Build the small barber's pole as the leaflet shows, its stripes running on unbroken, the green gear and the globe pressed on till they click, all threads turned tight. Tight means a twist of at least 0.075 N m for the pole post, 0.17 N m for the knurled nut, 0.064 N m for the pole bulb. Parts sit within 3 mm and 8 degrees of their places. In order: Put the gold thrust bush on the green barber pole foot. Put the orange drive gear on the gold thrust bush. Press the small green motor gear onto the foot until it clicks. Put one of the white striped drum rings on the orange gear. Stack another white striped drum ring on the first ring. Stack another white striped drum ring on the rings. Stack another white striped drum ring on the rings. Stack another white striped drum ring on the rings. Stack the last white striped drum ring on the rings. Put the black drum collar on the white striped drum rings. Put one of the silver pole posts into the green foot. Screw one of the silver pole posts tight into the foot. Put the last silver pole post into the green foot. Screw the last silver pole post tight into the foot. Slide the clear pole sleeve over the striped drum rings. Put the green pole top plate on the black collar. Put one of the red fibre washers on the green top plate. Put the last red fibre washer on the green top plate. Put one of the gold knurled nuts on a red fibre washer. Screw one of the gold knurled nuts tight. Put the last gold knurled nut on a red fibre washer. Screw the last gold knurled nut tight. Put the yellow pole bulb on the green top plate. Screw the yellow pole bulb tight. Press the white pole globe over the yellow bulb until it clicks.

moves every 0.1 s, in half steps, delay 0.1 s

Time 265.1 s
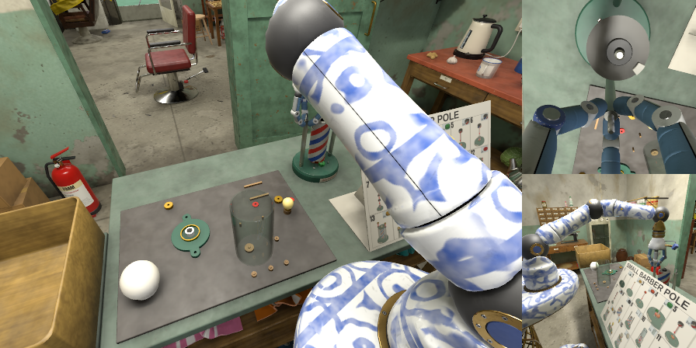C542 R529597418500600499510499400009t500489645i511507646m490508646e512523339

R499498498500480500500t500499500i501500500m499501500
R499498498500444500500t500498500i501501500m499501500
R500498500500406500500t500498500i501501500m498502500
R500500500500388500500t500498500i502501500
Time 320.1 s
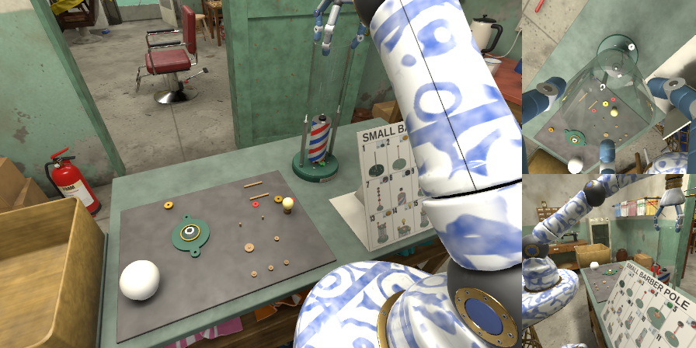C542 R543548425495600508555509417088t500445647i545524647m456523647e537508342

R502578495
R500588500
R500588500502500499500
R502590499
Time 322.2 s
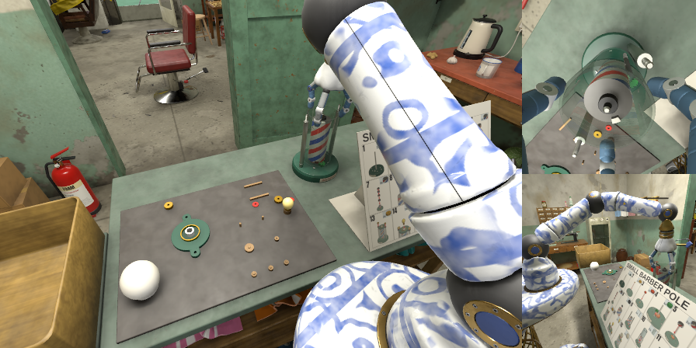C542 R543595424495600508555509417088t500444647i545524647m456523647e524517342

R499508498
R499510498
R500510500
R500506500
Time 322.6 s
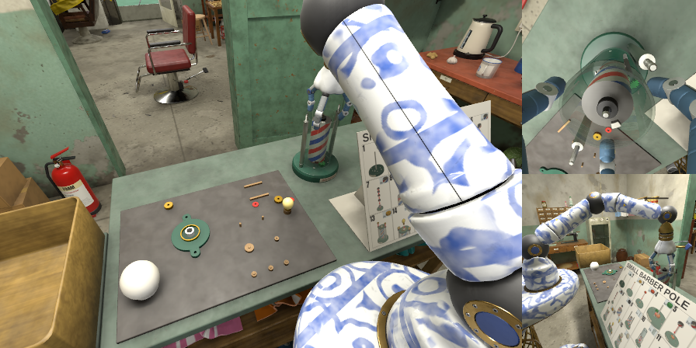C542 R543597424495600508555509417088t500444647i545524647m456523647e523517342

R500502500
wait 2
Rt500504500i495497500m505497500
Rt500499500i500500501m500500501
R500498500i501500500m499500500
Rt500498500i501501500m499501500
Rt500498500i502501499m498501499
R500496500t500497500i502501500m497501500
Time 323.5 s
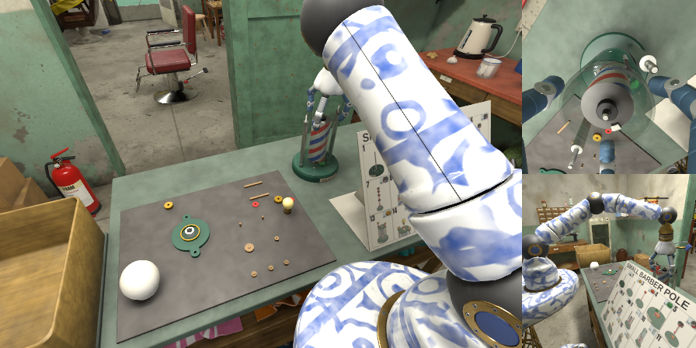C542 R543598424495600508555509417093t500442647i547525647m454524647e523517342

R500484500t500492500i508506500m490506500
R502470499t500488500i512509500m487509500
R501462497t500491500m489509500
R500462500t500497499
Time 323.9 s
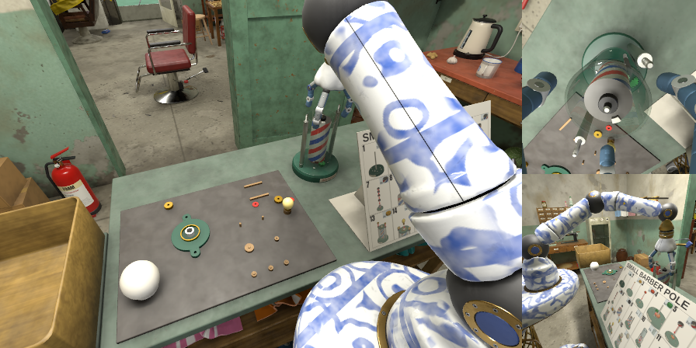C542 R543592424495600508555510417117t500431647i558532647m443532647e524515341

R500476500
Ri500501500
R500498500
hold
hold
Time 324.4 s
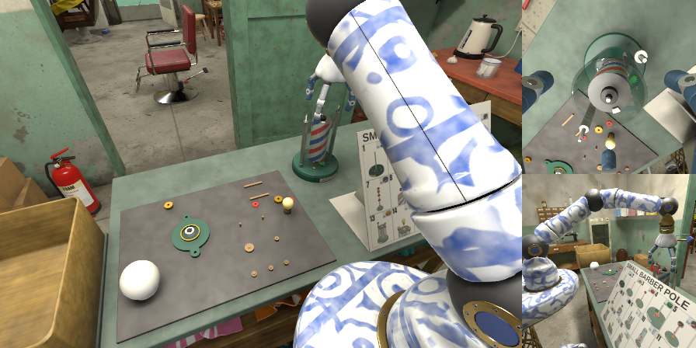C542 R543589424495600508555509417121t500432646i559534647m440534647e524514341

Rt500498501i502501500m498501500
Rt500493501i506503500m495503500
Rt500489500i509505500m491506500
Rt500489500i510506500m490506500
hold
Rt500497500
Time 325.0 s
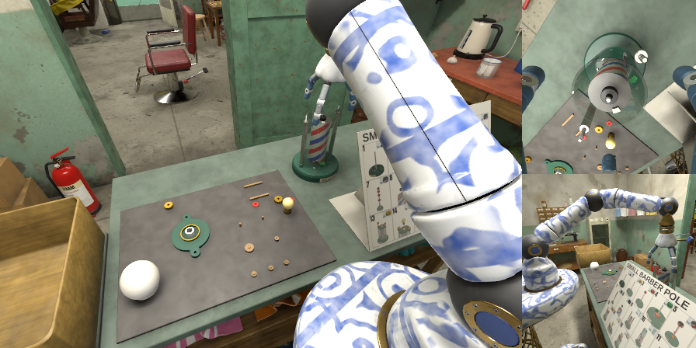C542 R543589424495600508555509417142t500420647i570540647m430540647e524514341

hold
hold
R499480498498492501500t500503500i497498500m503498500
R492458493497480499500t500509500i492496500m508496500
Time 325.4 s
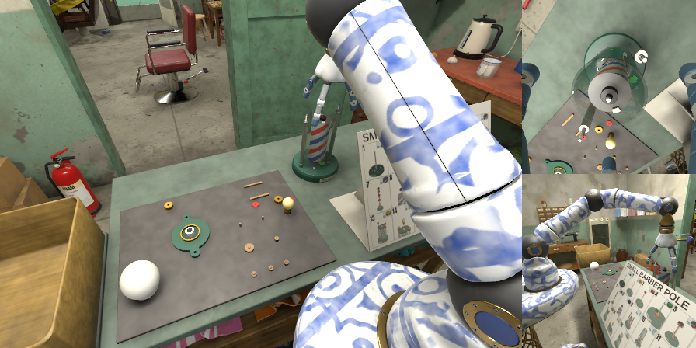C542 R543588424495600508557509418142t500419647i571541647m429541647e525514341

R464448474499460498500t500512500i490494500m510494500
R433456454499444498500t500510499i491495499m509495499
R412484438497442499500t500508499i491495499m508495499
R405514433497446499500t500506500i491494500m509495500e456472442
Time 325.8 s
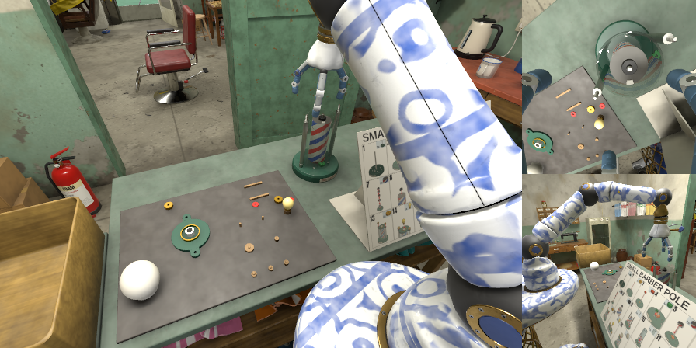C542 R533579416494600506579508439122t500431647i560535647m440535647e523508335

R401528430496448497500t500505500i490494500m510494500
R401530428498450496500t500505500i489494500m510494500
R402530427499450498500t500507500i490494500m510494500
R401530428497450499500t500508500i490494500m510494500
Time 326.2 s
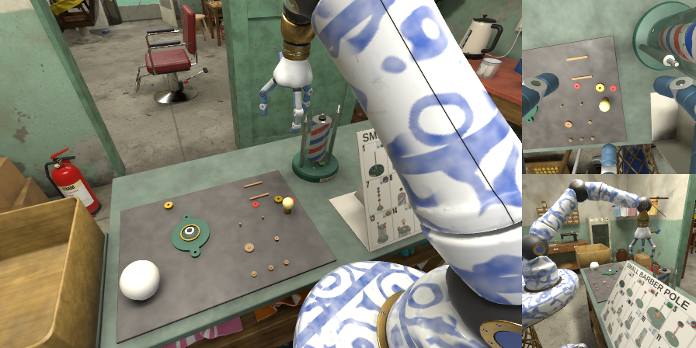C542 R509586399494600502598506479097t500439647i547527647m453527647e513501319

R401528430497450499500t500508500i490494498m510494499
R401528430499452498500t500508500i490494494m510494495
R403528429499452498500t500508500i490494490m510494490
R401530430499450498500t500509500i489494488m511494487
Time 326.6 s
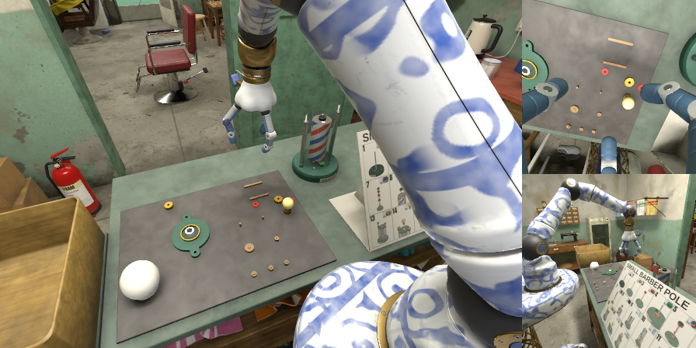C542 R488592383496600500599504516071t500449647i534520641m465520642e508499309

R401530430499450498500t500511496i490494491m510494490
R401532430501450497500t500512492i491495496m509495495e466512466
R409540435502450499500t500512488i497498498m503498498e464520471
R412552438500448500500t500511490i496498500m504498500e465526480
